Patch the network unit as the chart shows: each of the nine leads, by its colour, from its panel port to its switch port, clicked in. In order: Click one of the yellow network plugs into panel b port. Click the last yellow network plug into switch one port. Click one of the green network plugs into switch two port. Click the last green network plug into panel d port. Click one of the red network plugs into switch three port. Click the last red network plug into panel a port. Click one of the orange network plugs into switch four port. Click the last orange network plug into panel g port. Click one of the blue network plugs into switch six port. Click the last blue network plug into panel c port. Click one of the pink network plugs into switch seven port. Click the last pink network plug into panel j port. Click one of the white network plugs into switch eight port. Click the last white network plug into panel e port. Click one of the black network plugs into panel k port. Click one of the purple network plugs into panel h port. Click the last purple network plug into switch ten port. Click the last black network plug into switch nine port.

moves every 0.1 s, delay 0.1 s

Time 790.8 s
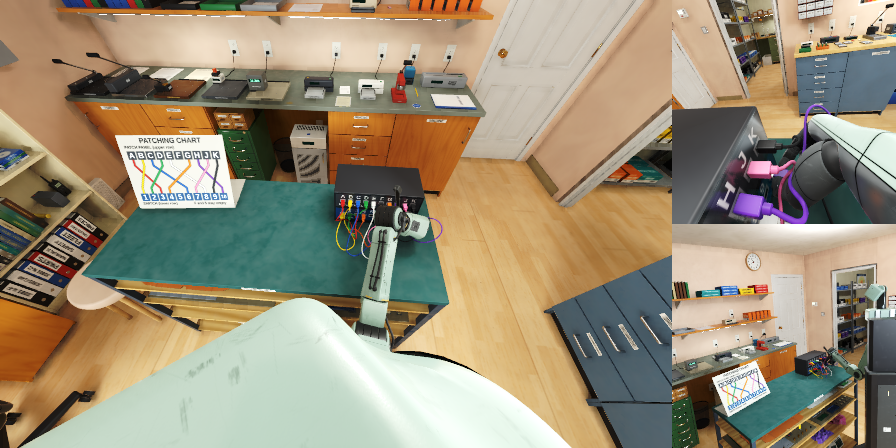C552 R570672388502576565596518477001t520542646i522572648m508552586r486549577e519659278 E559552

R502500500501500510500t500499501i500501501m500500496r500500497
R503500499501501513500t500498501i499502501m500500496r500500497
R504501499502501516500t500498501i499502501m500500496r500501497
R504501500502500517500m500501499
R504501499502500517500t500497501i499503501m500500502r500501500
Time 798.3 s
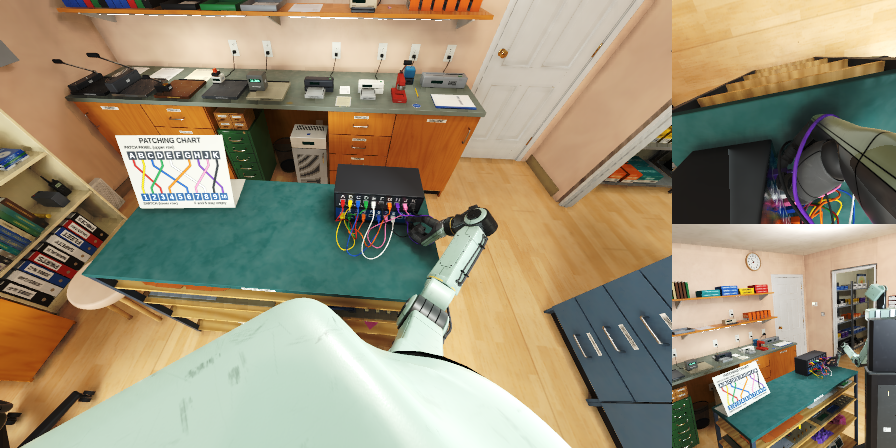C552 R572673390437521575498596472000t515548647i523571650m508554575r486551568e551645288 E559552

R500499499
R500499499
R500500499
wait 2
Rt506525489i504470486m500499501r500500501
R500500500t505511496i502484494m500498504r500498505
Rt504495501i499500499m500500507r500500508
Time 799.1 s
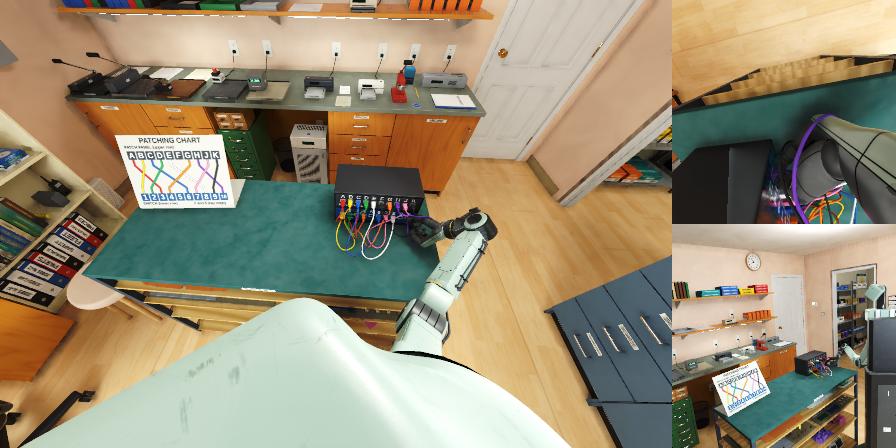C552 R572673389437518576498597475000t516547647i523570650m508554576r486551568e551646286 E559552

R500500500500499499500t503489502i498506500m500498510r500498510
R500499500500499496500t504488502i498507500m500498506r500498509
R500498499500500493500t502490501i498506500m500500503r500498507
R500497500500500491500t502491501i499503500m500500503
R499497500499500489500t502492501i499500500
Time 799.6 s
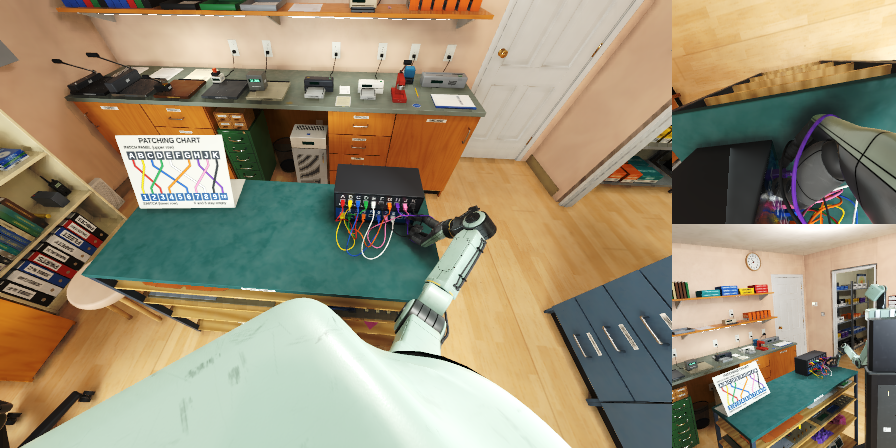C552 R572673389438522575504597475007t519538648i521577650m508551586r486548581e549646286 E559552

R499497500499500487500t502493501i500499500m500500503r501501501
R498497501499500487500m500501502
R498497501499500487500t501494502r500501500
R497497500498500487500r500501499
R497497500498500487500
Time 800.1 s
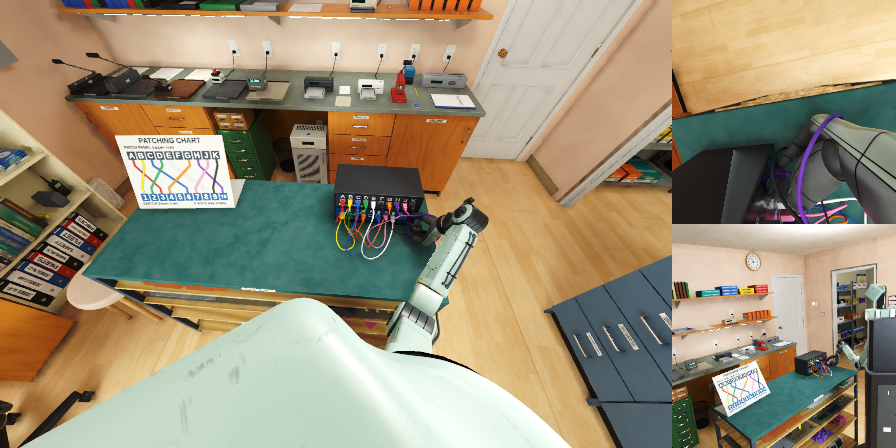C552 R573672389445537575526593474011t520535648i521577650m508552590r487548582e544649286 E559552

R497497500499500487500r500501499
R498497500499500487500
R497497500499500486500t500497500
R497497499499500486500t499498500r500500499
R497497498498500487500t499500500
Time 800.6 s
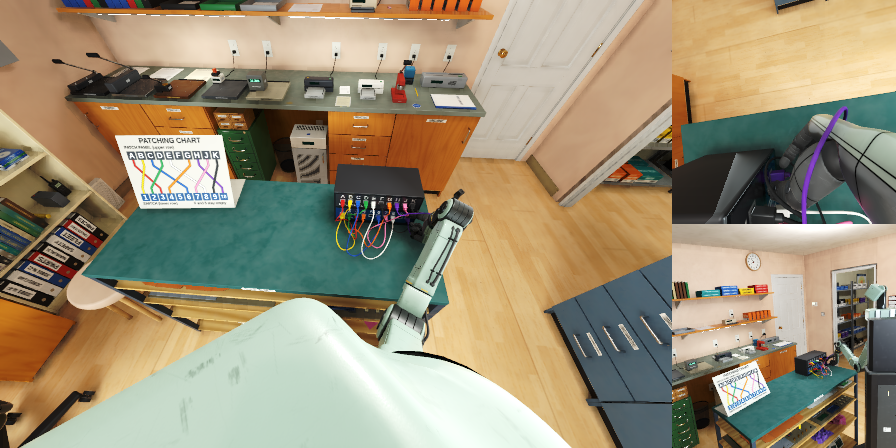C552 R573671388456551574548583471014t521532650i521577650m508552590r487549580e538652285 E559552

R498495497498500487500t499502500
R498494496499500486500t499502499
R499494494499500487500t498502499r500499500
R499492492499500489500t498502499
R500490490499500492500i500499500
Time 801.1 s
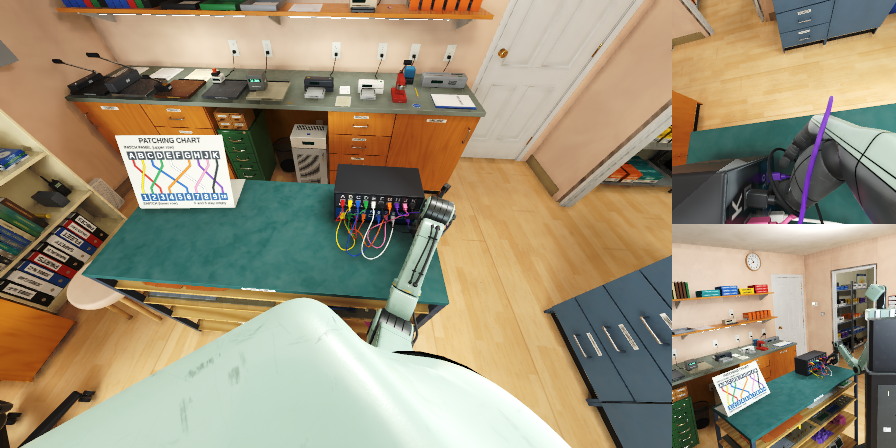C552 R573669386469562572567568470012t520534649i521577650m508552590r487549580e533654283 E559552

R501490490500500495500t500504499i501495499m500500499r500500499
R502494494t501508498i501491498m500499496r500500496
R501498498t500499500i500501500m499500500r500500501
Rt500496501r500500502
Rt499494502m500501503
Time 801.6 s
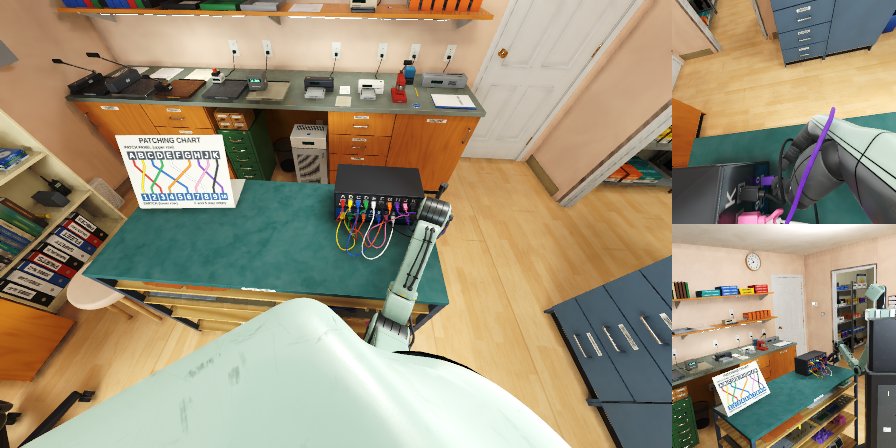C552 R574665382475565572572562470002t520540647i521571649m508552587r487548577e531655281 E559552

Rt500496502
R500499499500500499500t500497501
R500496495499501498500
R500493490499501496500
R499491488500500495500
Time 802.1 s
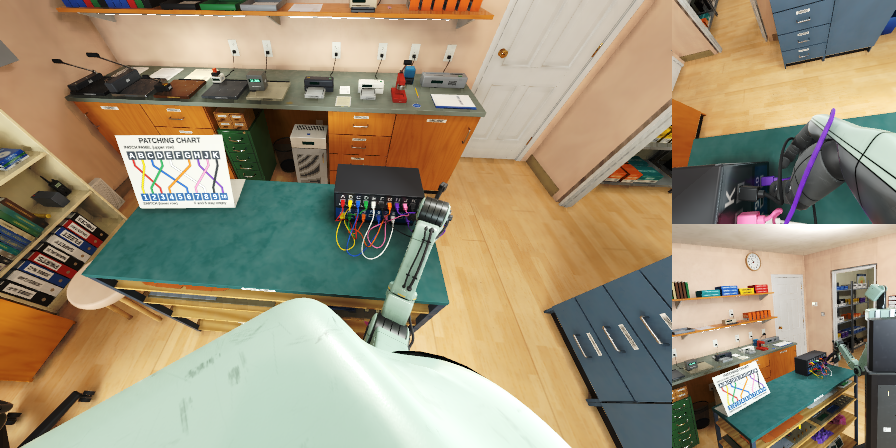C552 R574665381476565572573561469011t519534649i521576650m508553590r487548580e530656281 E559552

R499491487500500495500t500501500
R500490487499500495500
R501490486499500495500
R501490484499500496500t501501499
R502490482499501497500
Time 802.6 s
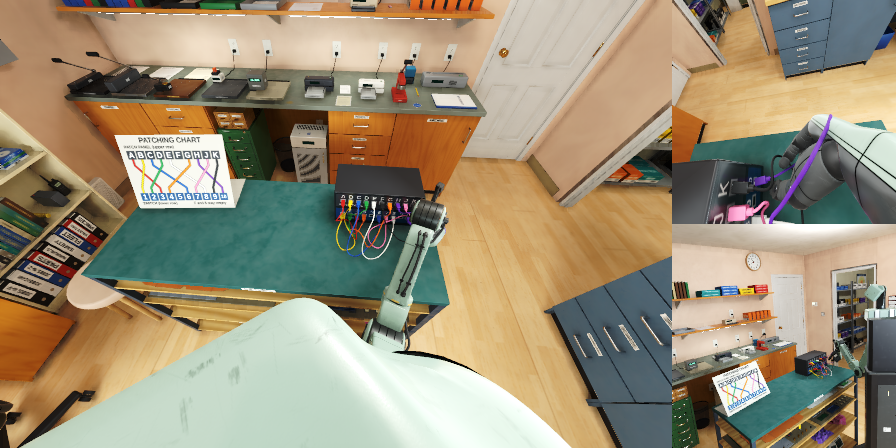C552 R573660375482568572578554469010t519535649i521576650m508552589r487548580e528658277 E559552

R504491484499501498500
R503494491
R500500501
R499502504
hold
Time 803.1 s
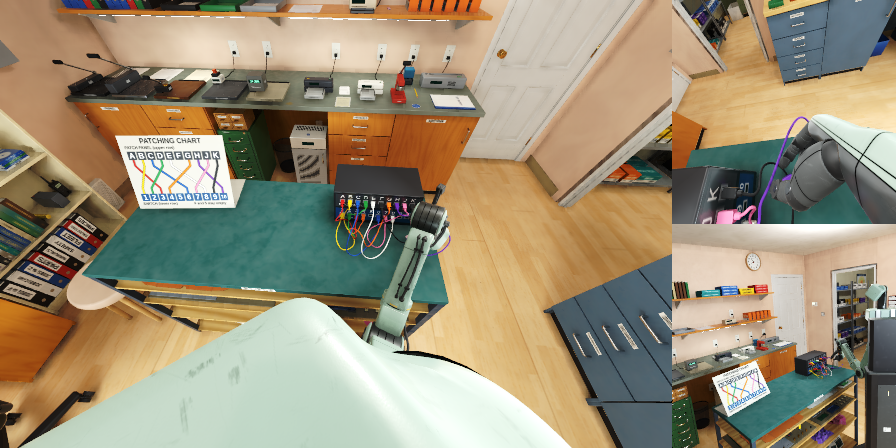C552 R574658372485568571580551468010t520535648i521577650m508553590r487548580e527658277 E559552

Rm500500499
hold
hold
R500500500
hold
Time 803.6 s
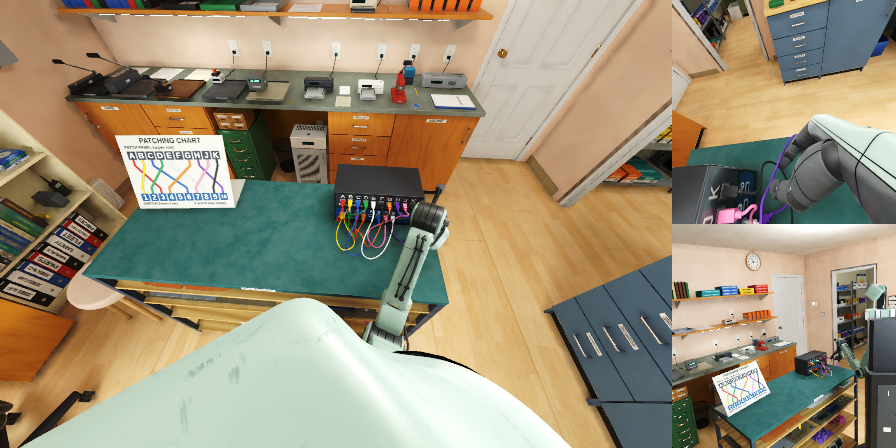C552 R574658372485569571580551468010t520535648i521577650m508553589r487548580e527658277 E559552

Rt500504499i500496499m500500499r500500499
Rt500508498i501492498m500500496r500500496
R500498497
R501493491m500500496r500500496
R502489484500499500500t500494502i499507502m500500503r500500503
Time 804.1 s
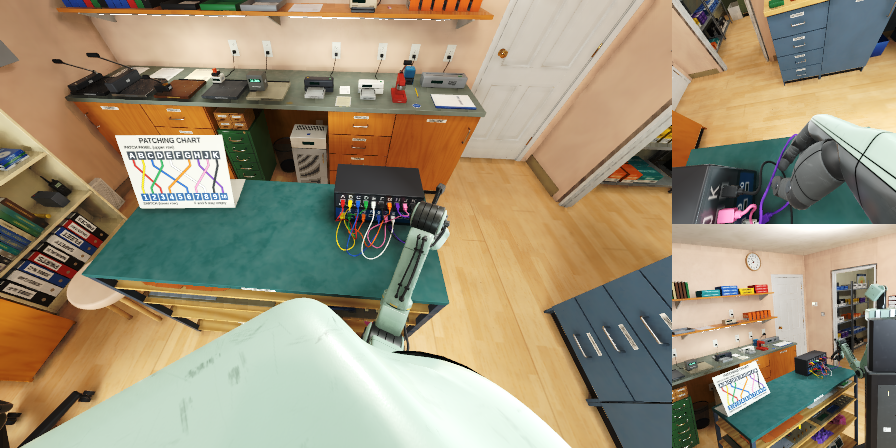C552 R574657371485569571580551468000t520542647i522570648m508553586r487548577e527658276 E559552

R503486481501497499500m500500503
R504488485501494499500
R504493492501492499500m500500502
R504495497502491499500
R504496498502491498500
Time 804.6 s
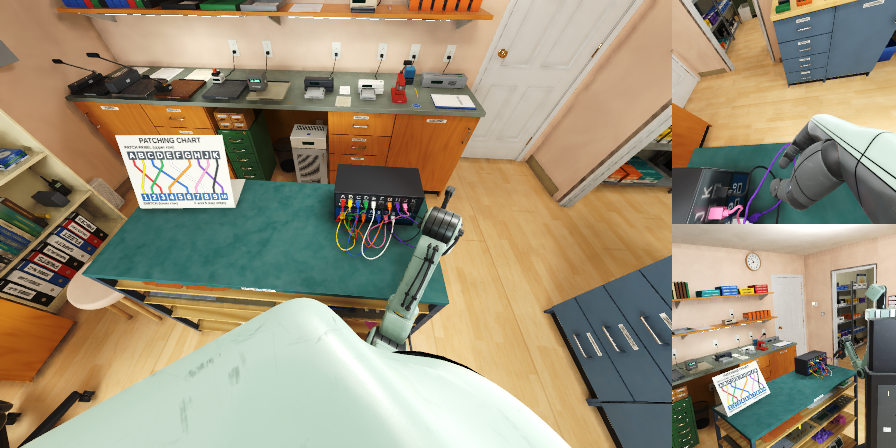C552 R575652363480568571583550475009t520536649i521576650m508553588r487548579e529659273 E559552

R504496497502491498500
R504495496502491498500
R504495496502491498500
R504496497502491499500
R504496498502491499500
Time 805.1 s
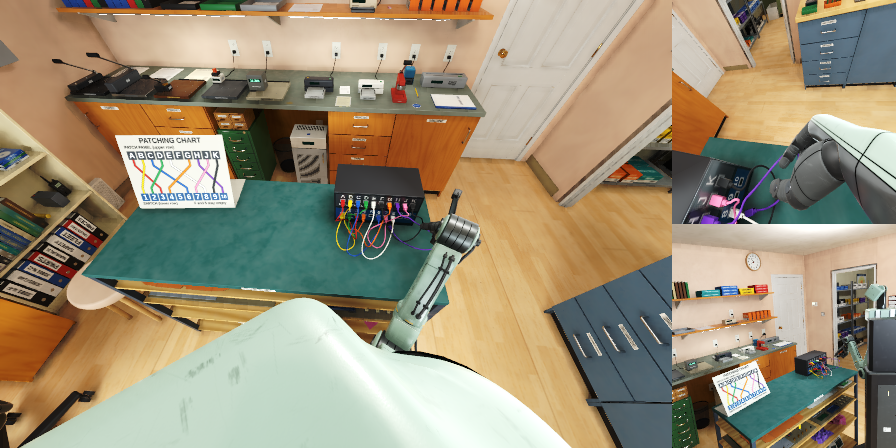C552 R577649362470566569588548492009t520536649i521577650m508553590r487548579e532660271 E559552

R503495498502491498500
R503495497502491498500
R504495497502491498500
R504496497502491499500
R504496497502491499500
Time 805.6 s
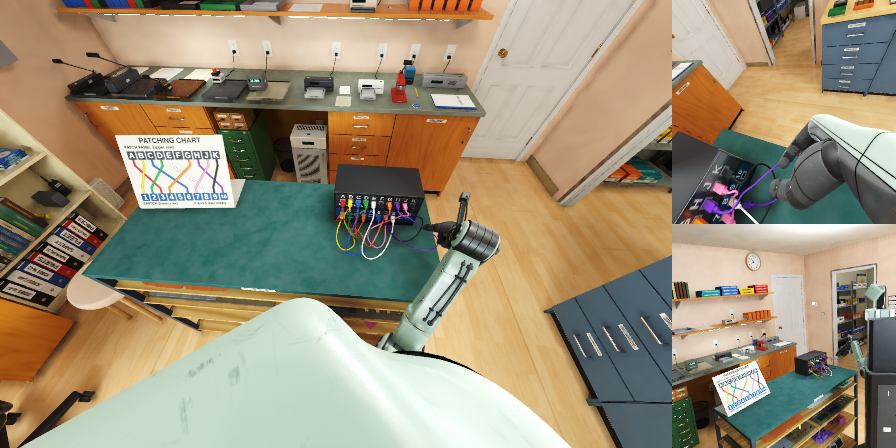C552 R578647360460565565589545509009t520536649i521577650m508553590r487548579e535659269 E559552

R503496497502492498500
R503496498502493498500
hold
R501499499500498500500
hold
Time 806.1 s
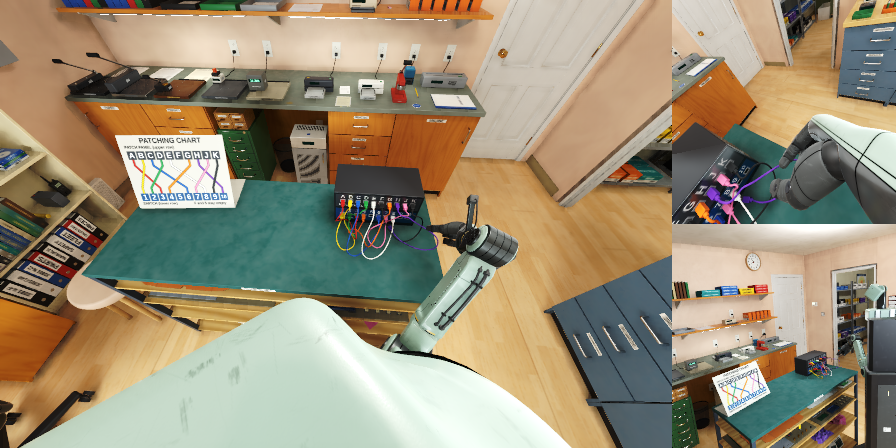C552 R580645359454564561588542523009t520536649i521577650m508553590r487548579e538659269 E559552

R500500500
hold
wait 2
R500501501
hold
hold
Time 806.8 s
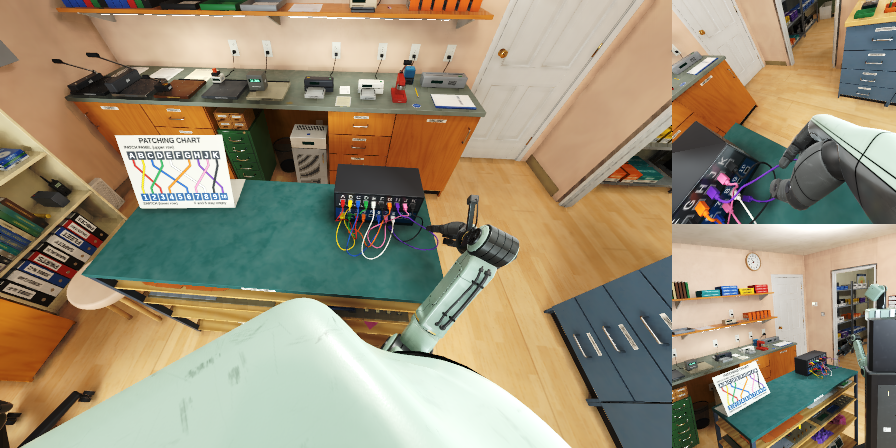C552 R580645359453564560588542523009t520536649i521577650m508553590r487548579e538659269 E559552

hold
R497502498501499498500t500499500i500501500
R494505495501498495500
R491508492501497491500
R490508490501495489500
R488511488501495488500
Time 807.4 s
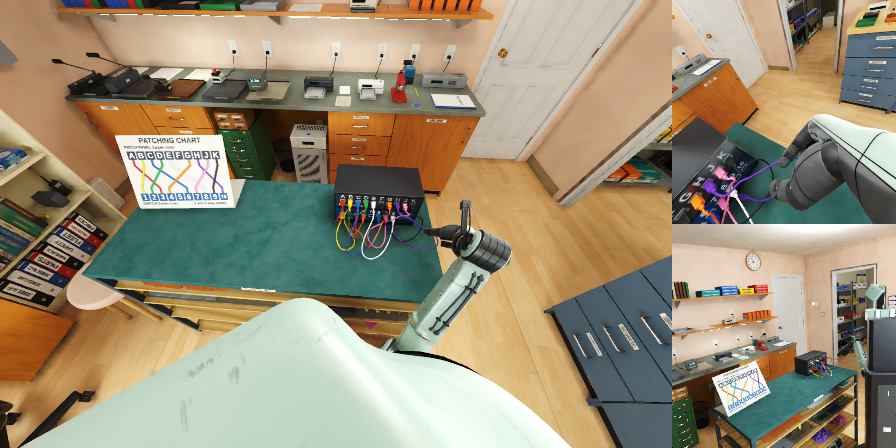C552 R577647357456567560590535527010t520535649i521577650m508553590r487548579e534661265 E559552

R487513490502494487500
R488518496502493487500
R491522503502492488500
R493526509502491489500
R494527513502491489500
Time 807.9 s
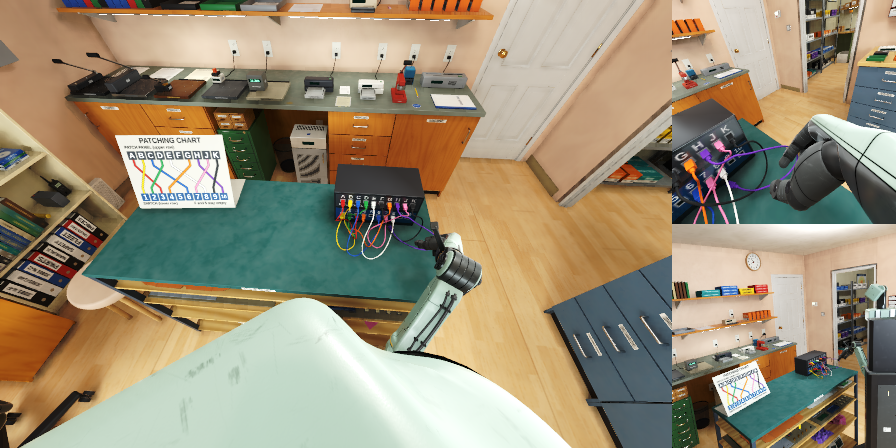C552 R572656354466575557591512539011t520535649i521577650m508553590r487548579e522665254 E559552

R495528516501492492500
R496527517500493496500
R497522515500494498500
R499516511500496499500
R500508506
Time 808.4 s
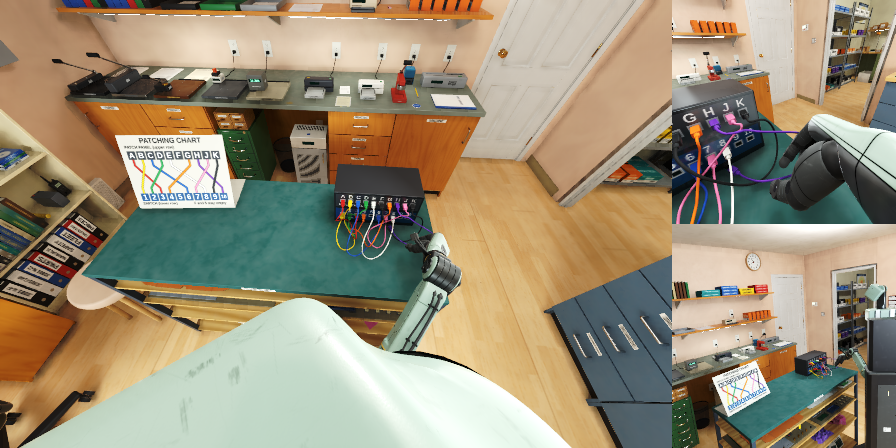C552 R569671361467579552585500553011t520535649i521577650m508553590r487548579e519666250 E559552

hold
hold
hold
hold
R499504504500499500500
R498510508500498500500
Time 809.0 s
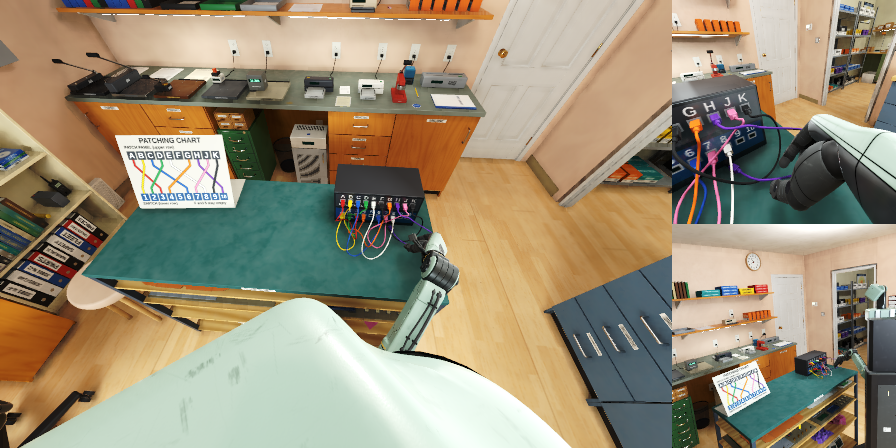C552 R569673363467579552584500554011t520535649i521577650m508553590r487548579e519666251 E559552

R498514510500498500500
R499515510500498500500
R499514507
R500511503
R500506500
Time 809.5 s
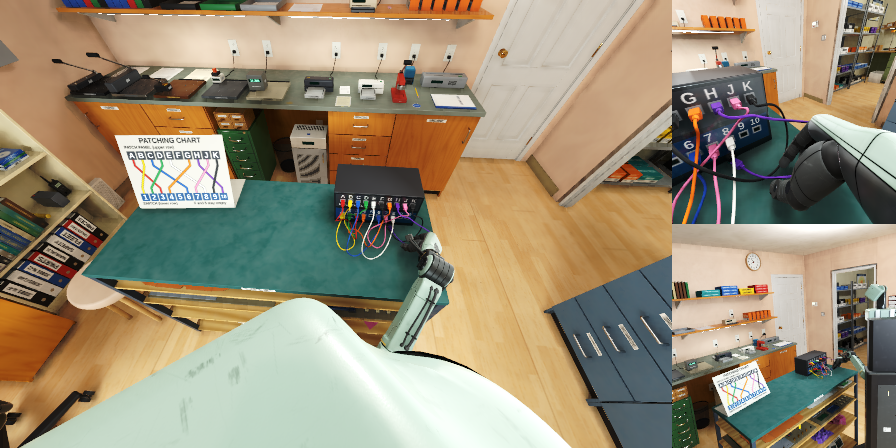C552 R568680368465579550582500557011t520535649i521577650m508553590r487548579e519666252 E559552

hold
hold
R500501500
hold
R500501500
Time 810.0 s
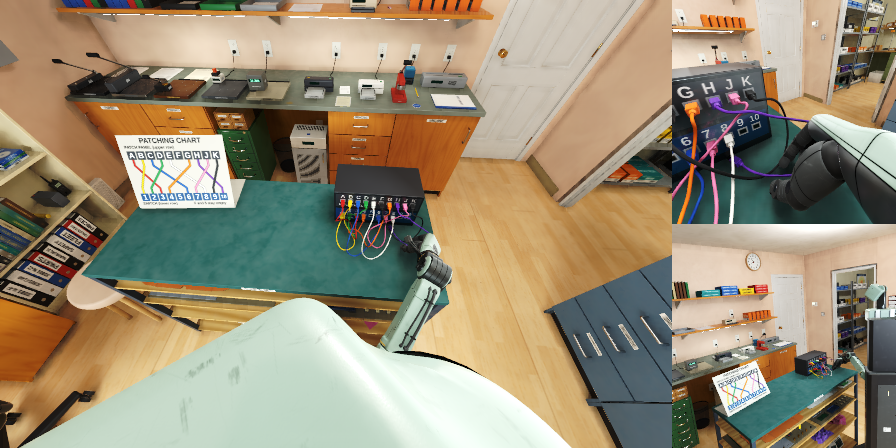C552 R568681368465579551582500557011t520535649i521577650m508553590r487548579e519666251 E559552

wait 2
Rt500502500i500498500
Rt500505500i500495500
Ri500495500
Rt499505500i500495500
Rt500504500i501495500
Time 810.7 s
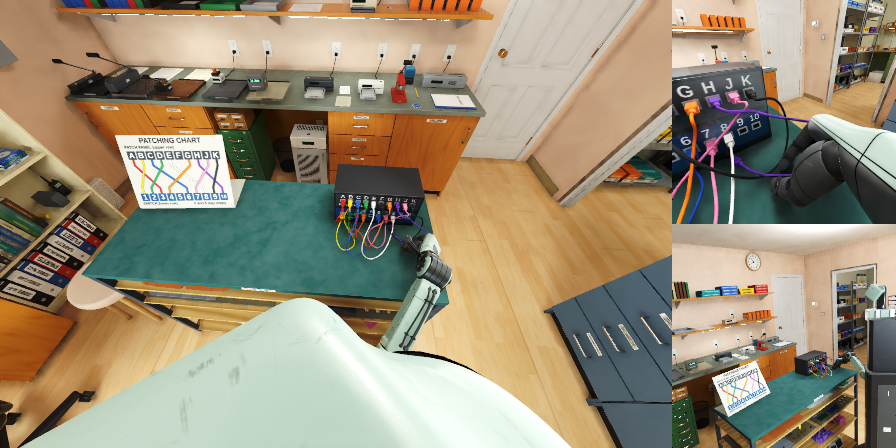C552 R568682368465579551582500557004t520540649i521573650m508553590r487548579e519666251 E559552

Rt500504500i501494500
Rt500504500i501494500
Rt500504500i501494500
Rt500505500i501494500
Rt500505500i501494499
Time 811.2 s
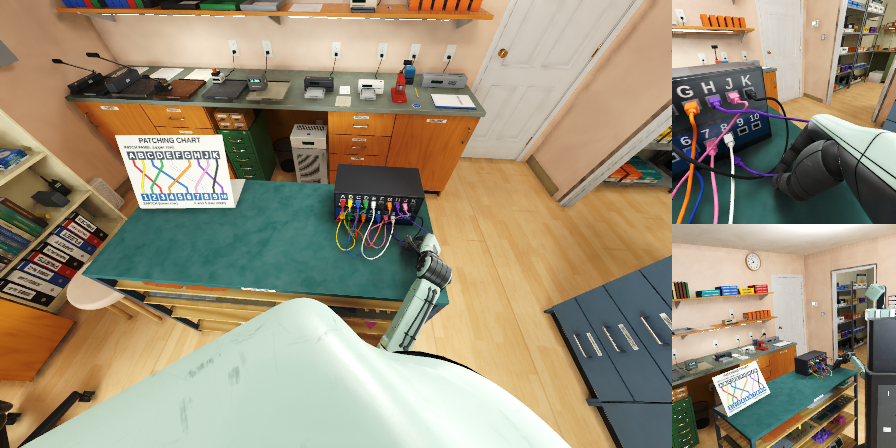C552 R568682368465579551582500557000t520545649i522565651m508553590r487548579e519666251 E559552

Rt500506499i501494498
Rt499507499
Rt500507498i500494498
Rt501514495i502487495m500500497r500500497
Rt502521492i503479492m500499496r500500496
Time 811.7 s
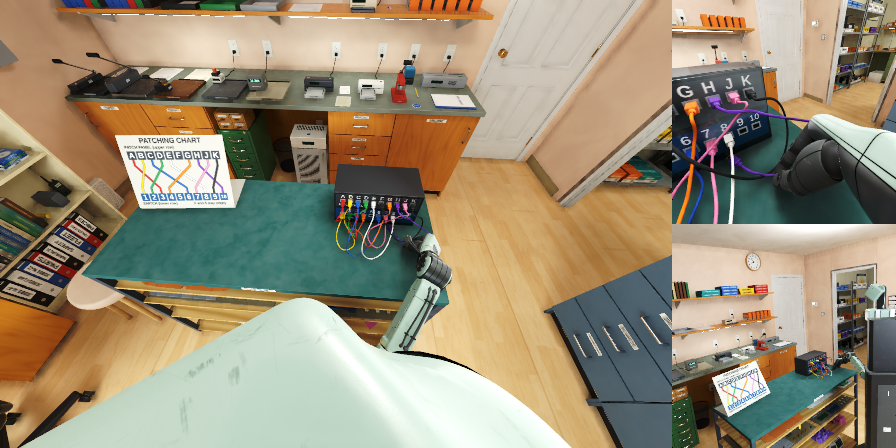C552 R568682368465579551582500557000t519547650i522563651m508553590r487548579e519666251 E559552

Rt503522491i504478491
Rm500500496r500500497
Rm500500496r500500497
Rt508517494m500500496r500500497
Rm500500496r500501497
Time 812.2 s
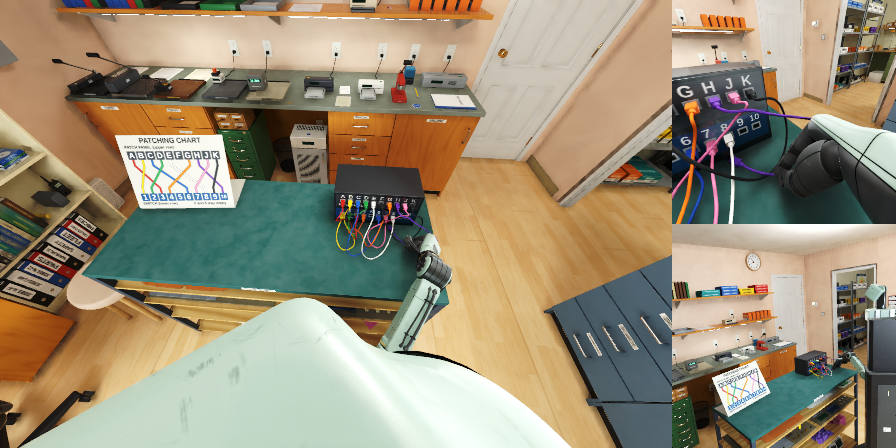C552 R568682368465579551582500557000t512552647i523558649m508552583r487548574e519666251 E559552

Rm500500496r500501497
Rm500500496r500501497
Rt509511496i502488495m500501497r500501497
Rt508506499i501494498m500501498
Rm500502498r499501498
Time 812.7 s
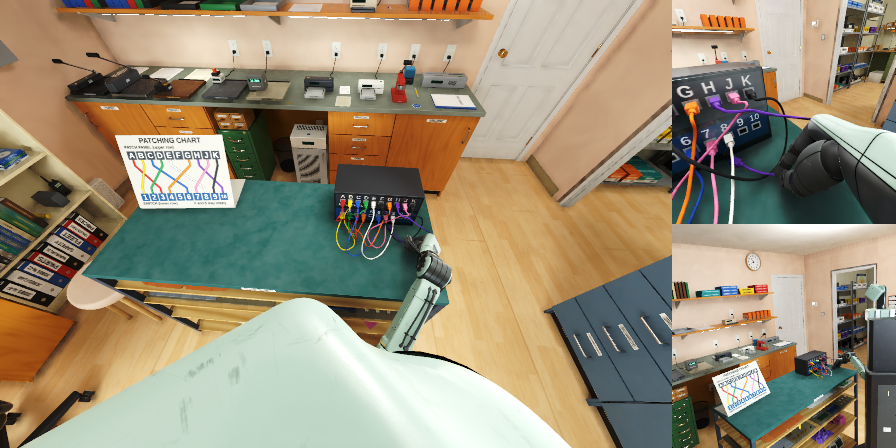C552 R568682368465579551582500557000t512552647i523559649m508553577r487550569e519666251 E559552

Rt508509498i501491497m500501499r499502499
Rt508512497i501488495
Rt508514496i502486494
Rt509517495i503484494
Rt509518494i503483493
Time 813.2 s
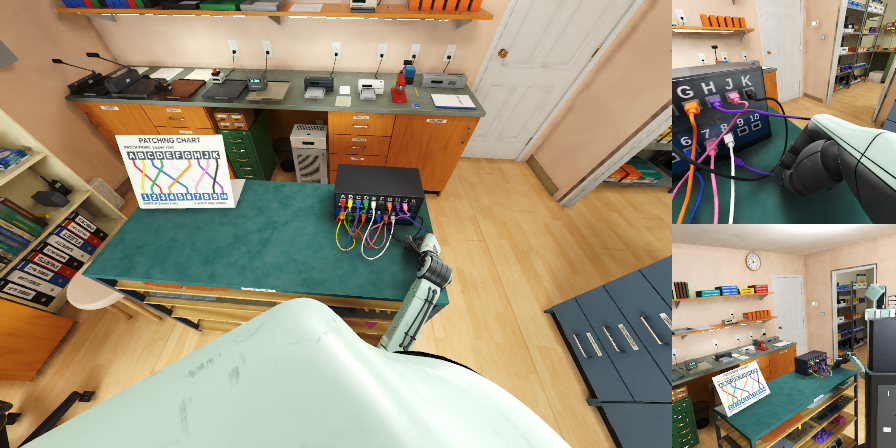C552 R568681368465579551582500557000t512552648i523559649m508554576r486552567e519666251 E559552

Rt508513496i501486494
Rt507511497i499488495
Ri500488495
Rt508514496i501486494
Rt509516495i502484493
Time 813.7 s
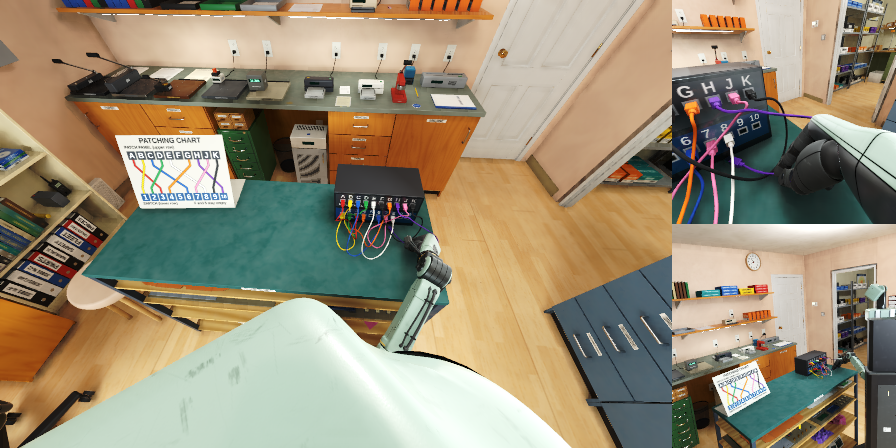C552 R568681368465579551582500557000t512553648i524559649m508554576r486552567e519666251 E559552

Rt509518494i502482492
Rt508512496i501488495
Rt510514496i503486495
Rt510515495i503485494
Rt509516495i501484493
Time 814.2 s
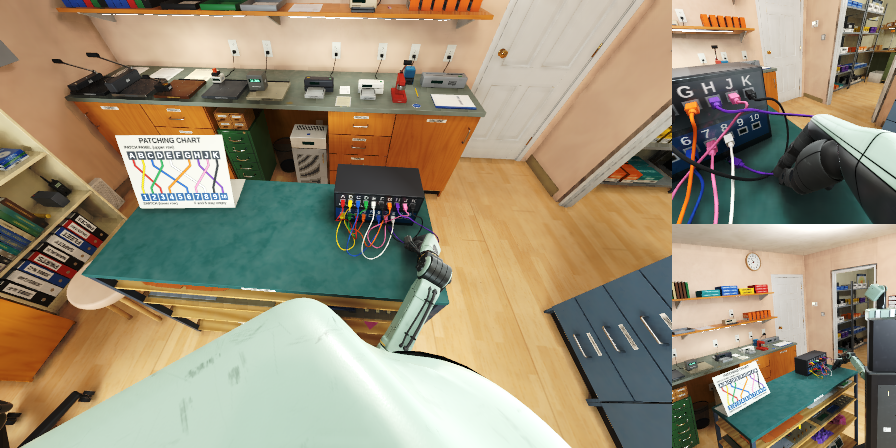C552 R568682368465579550582500557000t513554647i527556649m508554576r486552567e519666251 E559552

Rt507516494i497487494
Rt507516494i497488494
Ri500486493
hold
hold
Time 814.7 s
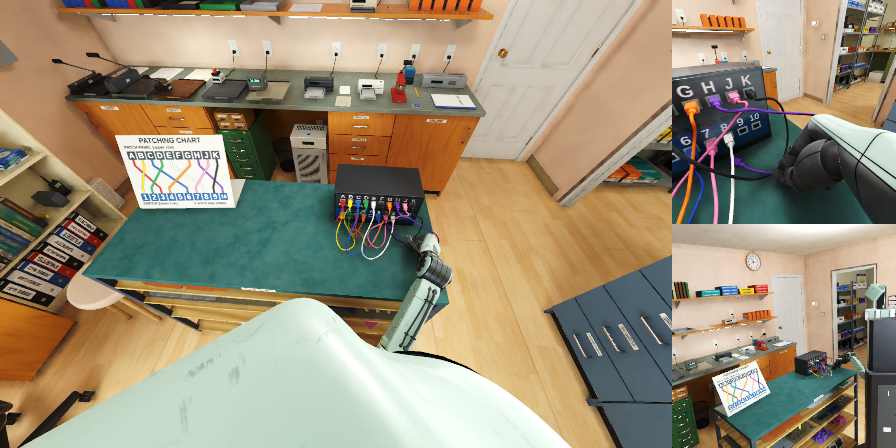C552 R568682368465579551582500557000t511557646i525552647m508554576r486552567e519666251 E559552

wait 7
Rt510513495i501489494m500499501r500499501
Rt509500499i499501499m500501504r501498505
Rt507485502i496518503m500497508r501497509
Rt507481503i496518503m500498512r500500508
Rt506480504i496523504m500499509r500499507
Rt507483504m500501506
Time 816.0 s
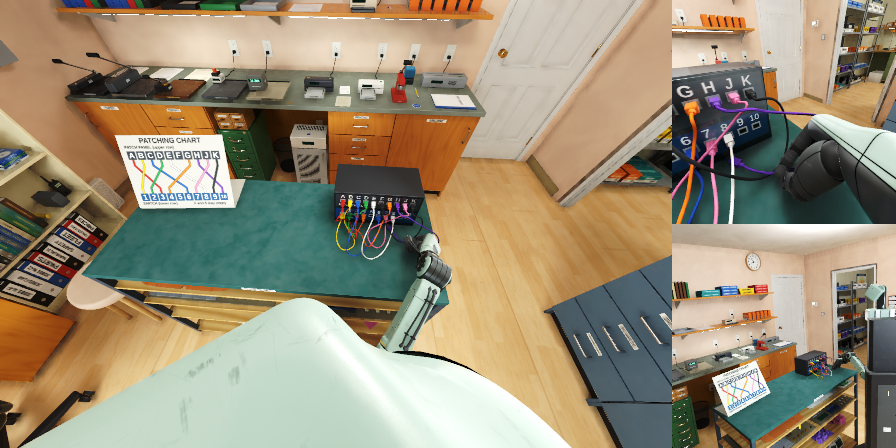C552 R568682368465579551582500557000t513547647i523562648m508552586r487550576e519666251 E559552

Rt503493501
hold
hold
hold
hold
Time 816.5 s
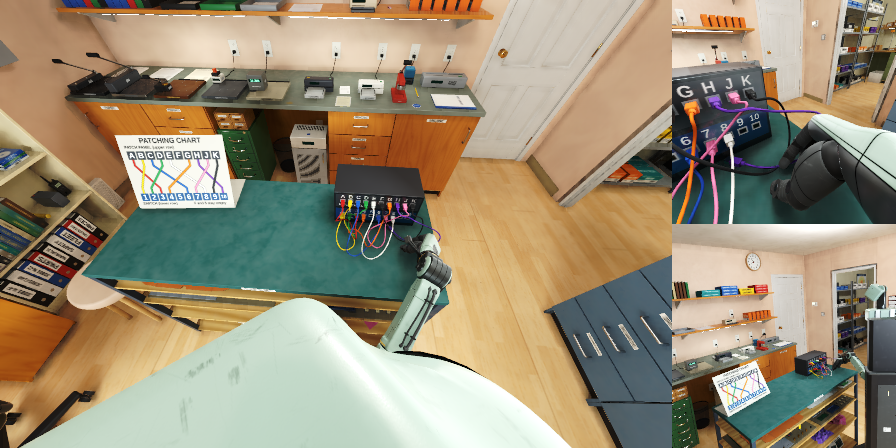C552 R568682368465579551582500557010t519536649i521576650m508553590r487549579e519666251 E559552

hold
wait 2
R500500500499499499500
R499500501497499498500
R499500502495499497500
R499499502494499496500
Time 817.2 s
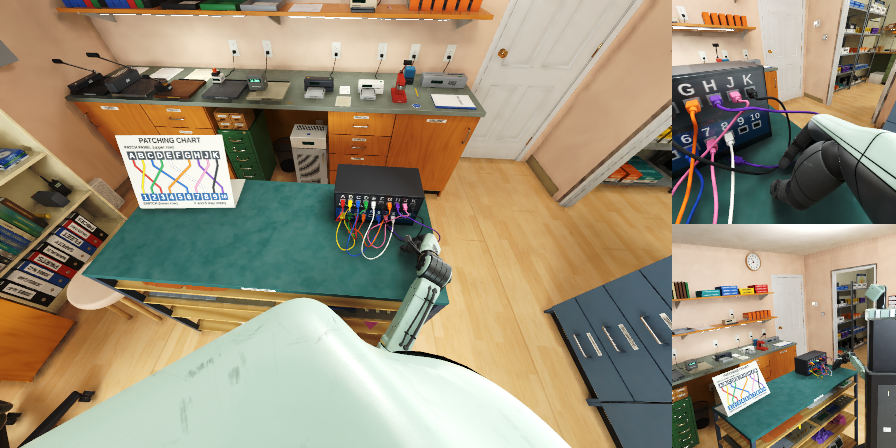C552 R568682368466581549582500558010t519536649i521576650m508553590r487549579e519666252 E559552

R499499502493499495500
R498500502493498495500i500501500
R498500501495498496500
R499500501497499497500
R500500501498500499500
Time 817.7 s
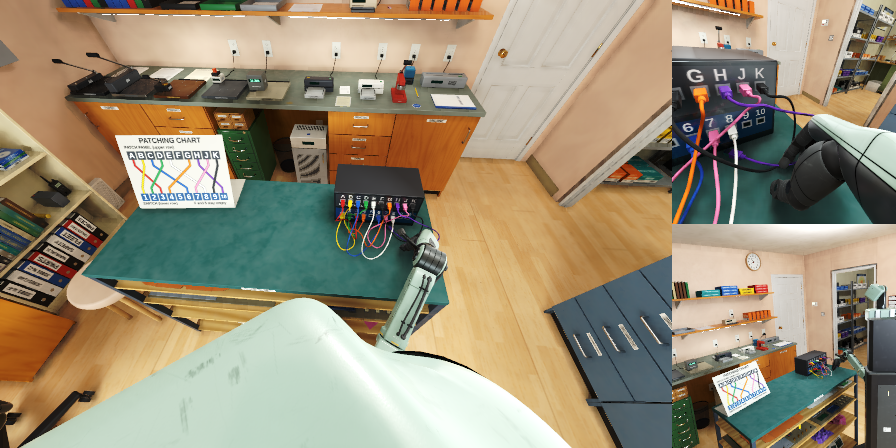C552 R568682368472588538580500560010t519535649i521576650m508553590r487549579e521665256 E559552

hold
hold
hold
R501494498501498501500i499501500
R502488497502497502500
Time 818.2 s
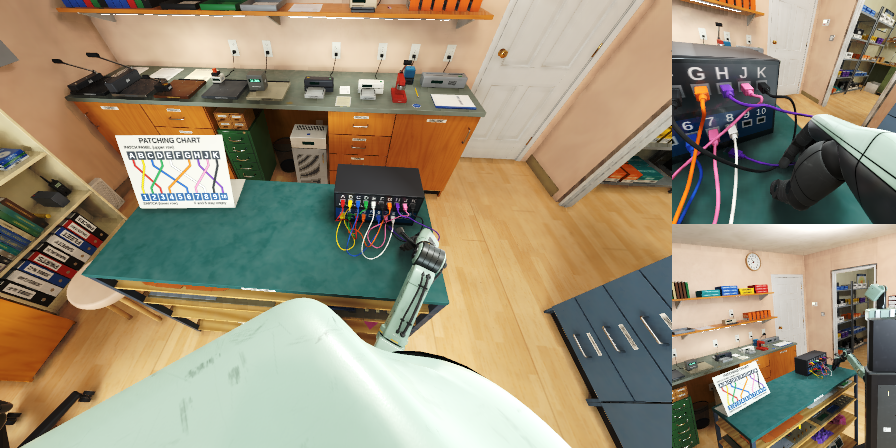C552 R568682369473589537580500560010t519535649i521576650m508553590r487549579e521665257 E559552

R503486497503497502500
R503488496503497502500
R502493498
R501497500500499500500
R499500500
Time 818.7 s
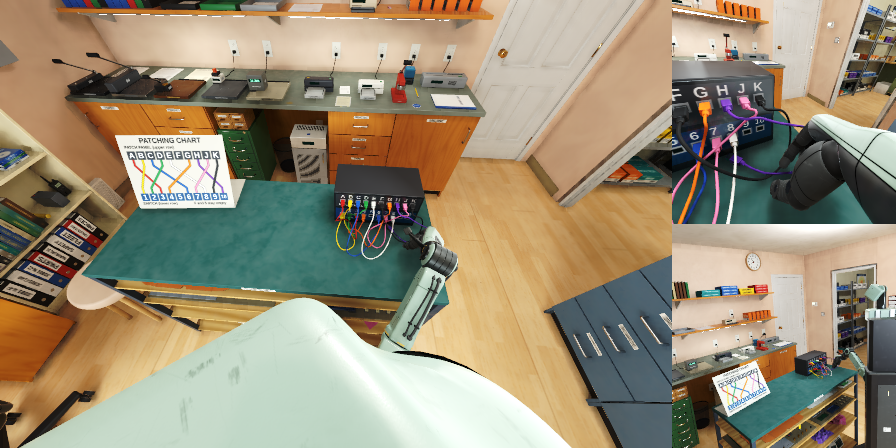C552 R569676367468586539577500563010t519535649i521577650m508553590r487549579e523665257 E559552

hold
hold
hold
R505502502500499500500t501501500
R509505505499498500500t501506499i501496499m500500499r500500499
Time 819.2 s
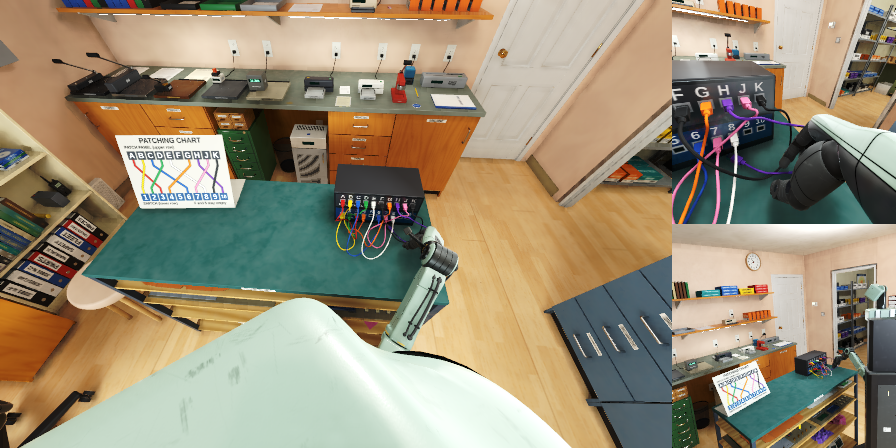C552 R569676367468587538577500564010t519535649i521577650m508553590r487549579e523665258 E559552

R510509505499498499500t500502500i500499500r500500501
R508511504499498499500t500503500i500498500r500500501
R504511502t501507498i501493498m500499497r500500498
R501509500t500499500i500501500m500500501r500500499
Ri500502501m500500501r500500501
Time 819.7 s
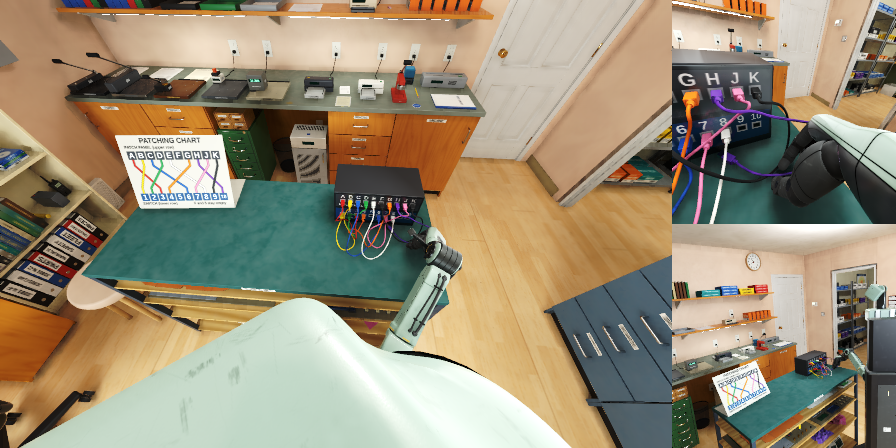C552 R573681369467587536575500567000t520542648i522571649m508552588r487549579e525664260 E559552

R500501500r500500501
hold
hold
R500501500
R500502500
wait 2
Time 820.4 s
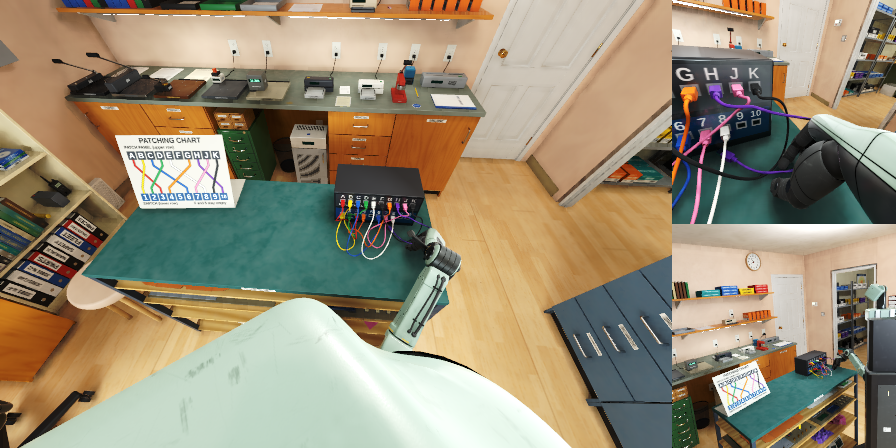C552 R573682369468587536575500567007t520538649i521575650m508553589r487549580e525664259 E559552

Rt500503500i500496500
Rt500505500i500495500
R500501500i501494500
Rt500504500i501494500
Rt499504500i500494500
Rt499504500i500494500
